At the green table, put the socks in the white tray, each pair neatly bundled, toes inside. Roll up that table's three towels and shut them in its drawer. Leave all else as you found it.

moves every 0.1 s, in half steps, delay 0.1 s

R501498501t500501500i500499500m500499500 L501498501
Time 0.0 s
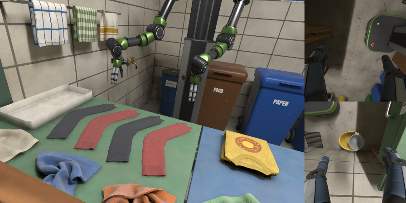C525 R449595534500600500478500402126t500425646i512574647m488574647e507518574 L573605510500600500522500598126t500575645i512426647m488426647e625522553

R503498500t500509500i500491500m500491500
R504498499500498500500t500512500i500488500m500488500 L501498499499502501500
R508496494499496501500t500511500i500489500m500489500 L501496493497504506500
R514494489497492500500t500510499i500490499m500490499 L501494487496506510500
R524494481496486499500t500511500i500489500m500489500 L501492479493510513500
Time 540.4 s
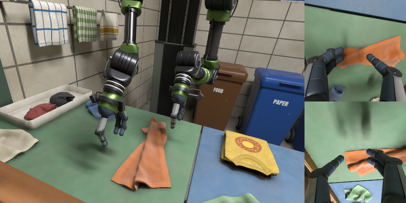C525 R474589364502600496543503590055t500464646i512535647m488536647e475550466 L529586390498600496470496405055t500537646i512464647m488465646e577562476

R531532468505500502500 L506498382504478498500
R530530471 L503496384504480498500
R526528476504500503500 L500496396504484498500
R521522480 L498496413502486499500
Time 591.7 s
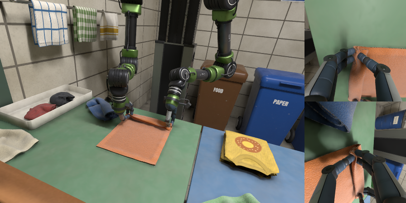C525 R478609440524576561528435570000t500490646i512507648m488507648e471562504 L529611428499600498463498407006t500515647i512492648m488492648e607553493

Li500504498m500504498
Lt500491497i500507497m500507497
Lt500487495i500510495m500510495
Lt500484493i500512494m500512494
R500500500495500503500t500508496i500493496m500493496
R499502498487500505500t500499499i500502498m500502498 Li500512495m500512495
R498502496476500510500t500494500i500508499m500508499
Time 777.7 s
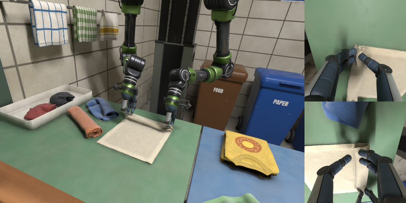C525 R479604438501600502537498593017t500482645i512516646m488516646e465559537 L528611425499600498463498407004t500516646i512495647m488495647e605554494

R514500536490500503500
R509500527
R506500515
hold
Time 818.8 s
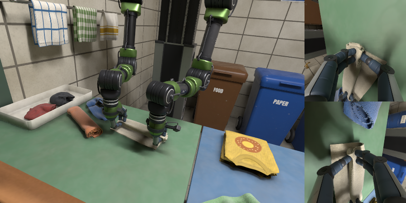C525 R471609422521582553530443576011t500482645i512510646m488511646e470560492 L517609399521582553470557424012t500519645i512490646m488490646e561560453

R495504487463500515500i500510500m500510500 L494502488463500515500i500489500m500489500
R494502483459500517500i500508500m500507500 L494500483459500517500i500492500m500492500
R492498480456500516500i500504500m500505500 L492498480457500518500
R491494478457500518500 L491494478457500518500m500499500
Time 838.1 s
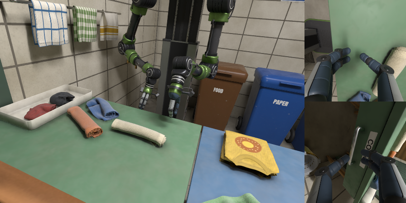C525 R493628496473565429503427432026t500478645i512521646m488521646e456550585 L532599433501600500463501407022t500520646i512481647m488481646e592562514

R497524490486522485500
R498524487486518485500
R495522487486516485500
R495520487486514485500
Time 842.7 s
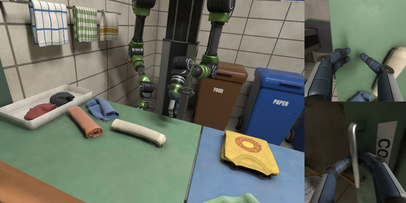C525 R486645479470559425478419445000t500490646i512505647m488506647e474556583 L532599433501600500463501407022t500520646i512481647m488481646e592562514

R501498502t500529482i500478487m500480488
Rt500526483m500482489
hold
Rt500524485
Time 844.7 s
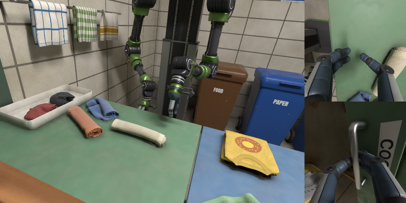C525 R490646489471562427477421443000t500496643i512501645m488502644e466554584 L532599433501600500463501407022t500520646i512481647m488481646e592562514

R518494549509500495500
R518494549507500496500
R520494548507500496500
R518496549507500496500
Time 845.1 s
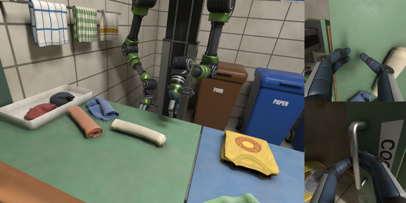C525 R493646496472566430476425439000t500496643i512501645m488502644e460552584 L532599433501600500463501407022t500520646i512481647m488481646e592562514

R518496549510498497500
R518494549510498497500
R519494546510500497500t500522486
R518494545507500496500
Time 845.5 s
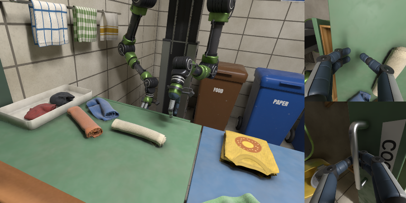C525 R496646503473569433475428435000t500496642i512501645m488502644e454551582 L532599433501600500463501407022t500520646i512481647m488481646e592562514

R517494543507500496500m500483491
R515494537507500496500
R512494532
R511494526505500497500
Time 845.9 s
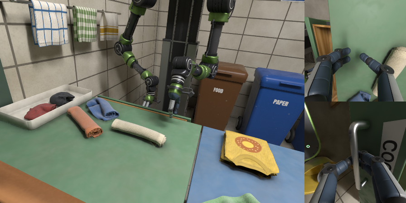C525 R498646508475572436473431433000t500496643i512501645m488501644e449550579 L532599433501600500463501407022t500520646i512481647m488481646e592562514

R508494520i500481489m500484490
R506494517
hold
hold
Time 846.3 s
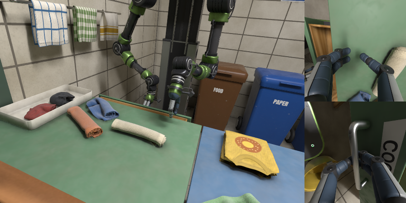C525 R499646511475574437473433431000t500496643i512500644m488501644e448550578 L532599433501600500463501407022t500520646i512481647m488481646e592562514

hold
hold
R505494509502500499500
R505494513504500500500
R508494520506500499500
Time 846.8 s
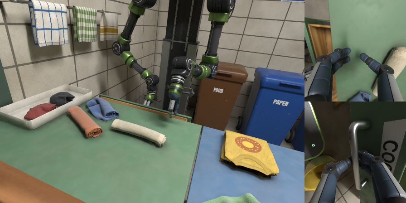C525 R499646512476574438472433431000t500496643i512500644m488501644e447550577 L532599433501600500463501407022t500520646i512481647m488481646e592562514

R509494527506500499500
R511494530507500496500
R511494530507500496500
R511494530507500496500
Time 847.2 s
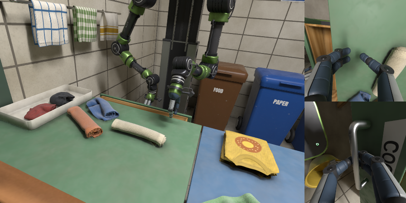C525 R501647515477577441472436428000t500496642i512500644m488501644e445550575 L532599433501600500463501407022t500520646i512481647m488481646e592562514

R512494532508500498500
R512494532510500497500
R512494532510500497500
R512494532509500495500
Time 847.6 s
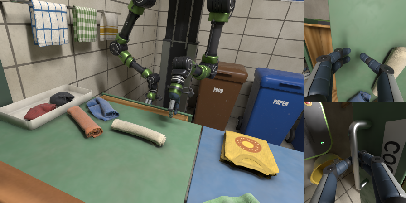C525 R502647519478580444471440426000t500496642i512500644m488501644e443549572 L532599433501600500463501407022t500520646i512481647m488481646e592562514

R512494532507500496500
R512494532507500496500
R511494530508500498500
R512494532510500497500
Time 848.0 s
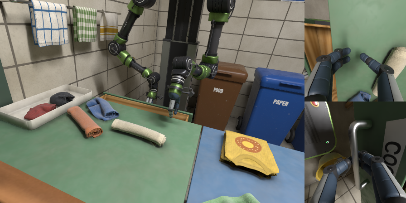C525 R504647524479583447470444423000t500497642i512500644m488501644e441549569 L532599433501600500463501407022t500520646i512481647m488481646e592562514

R511494530510500497500
R512494528507500496500t500522486
R509494522505500497500
hold
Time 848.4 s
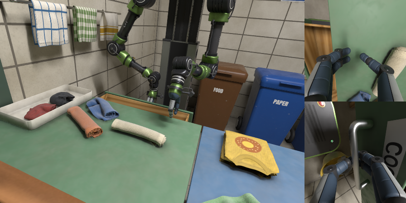C525 R505647527481585451469447421000t500497642i512500644m488501644e440549567 L532599433501600500463501407022t500520646i512481647m488481646e592562514

hold
hold
hold
R504494512502500499500
R507492519504500498500
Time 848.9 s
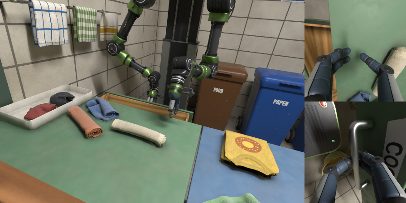C525 R506647528481585452469448420000t500497642i512500644m488501644e440549566 L532599433501600500463501407022t500520646i512481647m488481646e592562514

R510492524505500497500
R511492526507500496500
R510494529507500496500
R511494530508500498500
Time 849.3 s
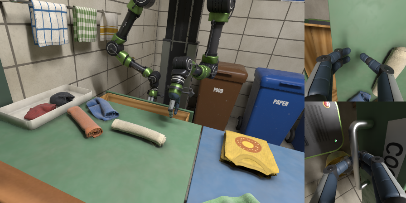C525 R507647531482587454468451419000t500497642i512500644m488501644e439549564 L532599433501600500463501407022t500520646i512481647m488481646e592562514

R510494529508500498500
R511492526508500498500
hold
hold
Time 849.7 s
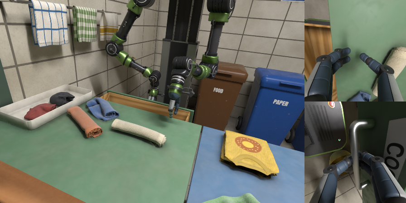C525 R508647535483589458468455417000t500497642i512500644m488501644e438549561 L532599433501600500463501407022t500520646i512481647m488481646e592562514

hold
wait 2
R505494511502500499500
R506494517
R509494522504500498500
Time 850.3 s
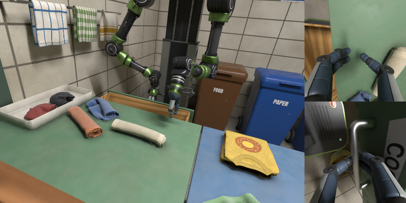C525 R509647536483590459467455417000t500497642i512500644m488501644e438549561 L532599433501600500463501407022t500520646i512481647m488481646e592562514

R511492526505500497500
R512492528507500496500t500522485
R512494528
R511494526505500497500
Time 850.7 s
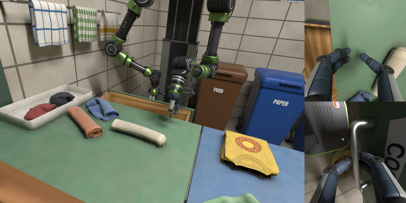C525 R510647539485591461467458415000t500497642i512500644m488501644e438549557 L532599433501600500463501407022t500520646i512481647m488481646e592562514

R510494524505500497500
R507492519
hold
hold
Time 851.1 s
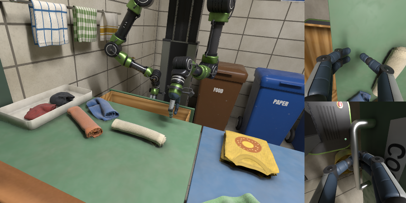C525 R511647542485592463467460414000t500497642i512500644m488501644e437549555 L532599433501600500463501407022t500520646i512481647m488481646e592562514

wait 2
Rt500512494i500490495m500492496
Rt500501500i500499500m500499500
R503494505t500495501i500507501m500505501
Rt500485501i500516500m500514501
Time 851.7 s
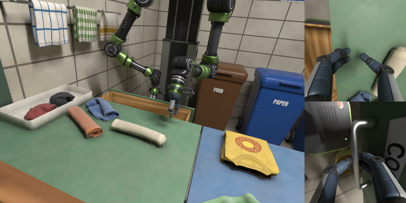C525 R511647542486592463466461414000t500495643i512503646m488503645e437549555 L532599433501600500463501407022t500520646i512481647m488481646e592562514

R504496503t500486501i500516500m500515501
Rt500489502i500513501m500515501
Rt500495501m500508501
Rt500497501m500503501
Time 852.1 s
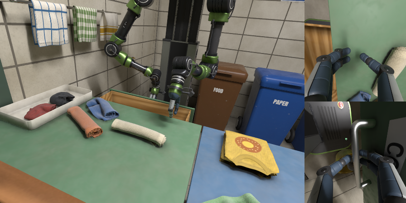C525 R511646543486592463466461414020t500481645i512518646m488519646e437549554 L532599433501600500463501407022t500520646i512481647m488481646e592562514

hold
hold
hold
R502500504
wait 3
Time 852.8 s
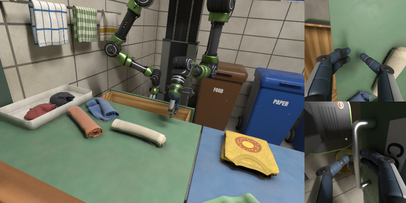C525 R511646543486592463466461414023t500480645i512519646m488520647e437549554 L532599433501600500463501407022t500520646i512481647m488481646e592562514

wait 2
R503496501
R503494501502502499500
R502490504
R502484508504500498500
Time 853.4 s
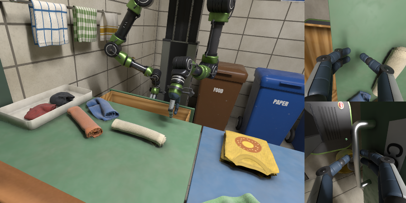C525 R512646543486592464466461414023t500480645i512519646m488520647e437549554 L532599433501600500463501407022t500520646i512481647m488481646e592562514

R505474513506500499500
R506464517510500497500
R508454520513500495500
R509448522517500494500
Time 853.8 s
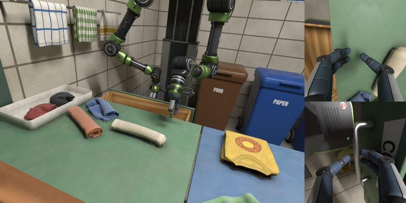C525 R512641545487594468465466413023t500480645i512520647m488520647e435548555 L532599433501600500463501407022t500520646i512481647m488481646e592562514

R508442520517500494500
R508440516515500494500
R505434509512496496500
R502430504509494495500
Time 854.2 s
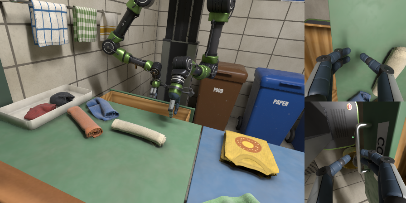C525 R514631548491597477465475410023t500480645i512520647m488520647e432545560 L532599433501600500463501407022t500520646i512481647m488481646e592562514

R502428499505490497500
R501428497504486498500
R502436495504482500500
R501448493503480501500
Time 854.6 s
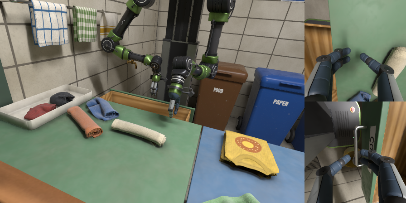C525 R514620548494598479471478407023t500480645i512520647m488520647e431543565 L532599433501600500463501407022t500520646i512481647m488481646e592562514

R499464489501476502500
R497476486496474502500
R494486476490470503500
R493490470487466505500
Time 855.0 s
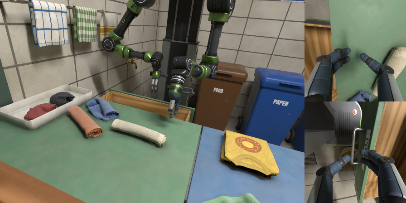C525 R513615545496597478484477404023t500480645i512520647m488520647e432544569 L532599433501600500463501407022t500520646i512481647m488481646e592562514

R489492461482462505500
R486494455481458503500
R483494450479456504500
R483496446479454502500
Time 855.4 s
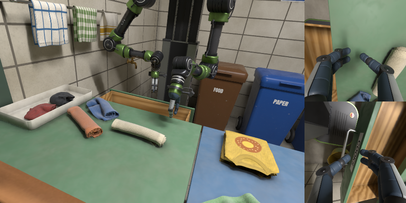C525 R511614538501595468506468406023t500480645i512520647m488520647e433543572 L532599433501600500463501407022t500520646i512481647m488481646e592562514

R481496442479454502500
R481496440480454501500
R481494442485456501500
R482494444489456501500
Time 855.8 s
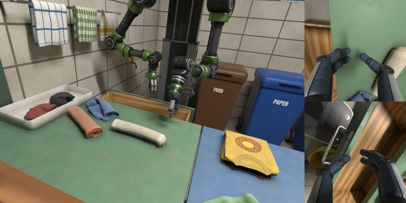C525 R508613528510591459530458414023t500480645i512520647m488520647e436542582 L532599433501600500463501407022t500520646i512481647m488481646e592562514

R483494446493458504500
R484494447495460507500
R484492447494460510500
R483492446493462513500
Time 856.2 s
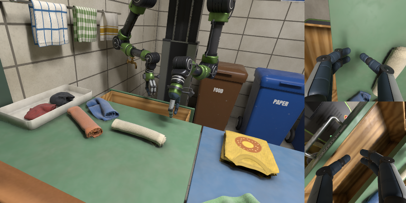C525 R506612520518590459549456425023t500480645i512520647m488520647e448543593 L532599433501600500463501407022t500520646i512481647m488481646e592562514

R482494444491462514500
R482494444491464514500
R483494446490464512500
R483492446490464512500
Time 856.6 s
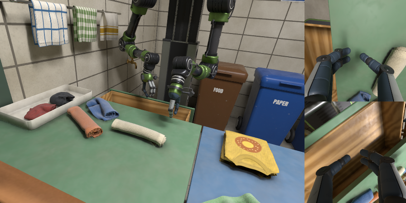C525 R503611510520589459566457439023t500480645i512520647m488520647e457546595 L532599433501600500463501407022t500520646i512481647m488481646e592562514

R483492446492464511500
R483490446492462511500
R483488446496462509500
R482486447497460511500
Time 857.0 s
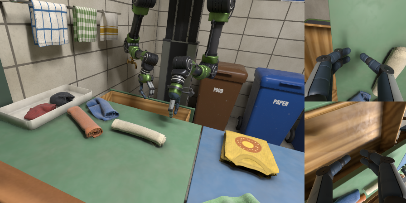C525 R500610501524589460580459456023t500480645i512520647m488520647e466549594 L532599433501600500463501407022t500520646i512481647m488481646e592562514

R482482448499460512500
R482478448500458513500
R483474450502458517500
R483470450501460520500
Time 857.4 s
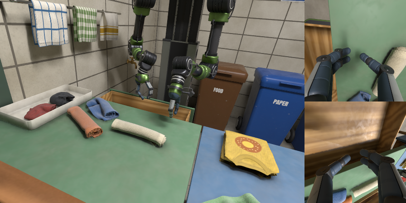C525 R497607493527590466590464476023t500480645i512520647m488520647e474553590 L532599433501600500463501407022t500520646i512481647m488481646e592562514

R484470452500460522500
R486470451499460521500
R486472451499460521500
R485474449498460519500
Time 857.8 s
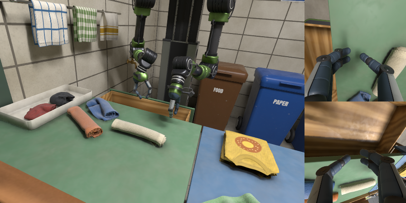C525 R495602485523593472597475497023t500480645i512520647m488520647e477556583 L532599433501600500463501407022t500520646i512481647m488481646e592562514

R484478447498460517500
R483482446497460515500
R483486446498460514500
R482490444500462513500
